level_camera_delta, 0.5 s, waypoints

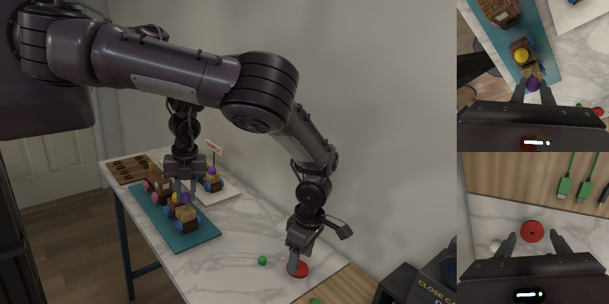R 204 566 569, 0 100 0, -64 0 -77, 69. L -99 485 717, 0 100 0, 100 0 9, 27. Base. Camera 604, 2 43 90, 100 -4 0

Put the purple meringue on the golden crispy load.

R500499501500500500500 L501502500500500500499 B500500500
